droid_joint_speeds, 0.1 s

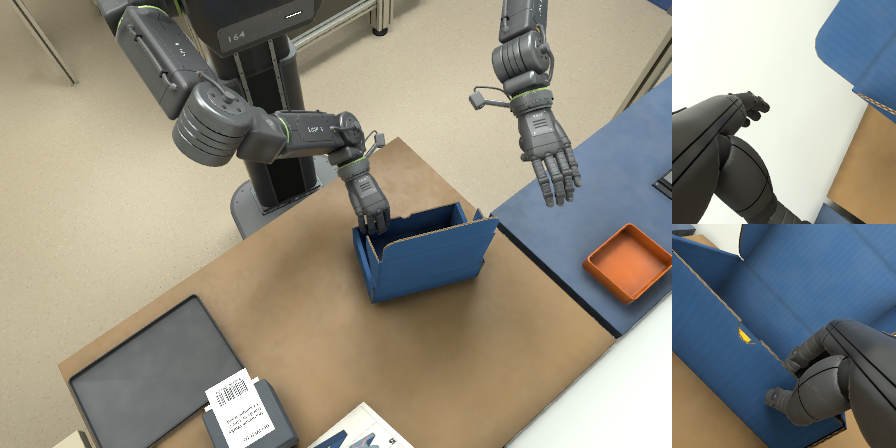R joints 89 -2 -133 102 26 -81 135, 489 47 55, 34 -1 -94, 94 -2 34, 0, tips 14 33 103, 18 44 105, 4 42 104, -11 39 102, -23 41 91. L joints 66 63 -70 105 38 -37 35, 626 260 234, 48 1 -88, -81 38 -44, 81, tips 13 31 88, 17 -110 90, 3 -111 90, -11 -111 87, -26 -105 70. Torso joints 800. Base. Camera 891 -197 938, -45 17 -88, 45 89 -6

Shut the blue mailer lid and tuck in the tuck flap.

[0.03, 0.05, -0.04, 0.06, -0.07, 0.09, -0.02, 1.00, 0.000, 0.000, 0.000, 0.000, 0.000, 0.000, 0.000, 0.000, 0.000, 0.000, 0.000, 0.000, 0.000, 0.000, 0.000, 0.00, 0.00, 0.00, 0.00, 0.00, 0.00, 0.00, 0.00, 0.000, 0.000, 0.000, 0.000, 0.000, 0.000, 0.000, 0.000, 0.000, 0.000, 0.000, 0.000, 0.000, 0.000, 0.000, 0.000, 0.000, 0.000, 0.00]
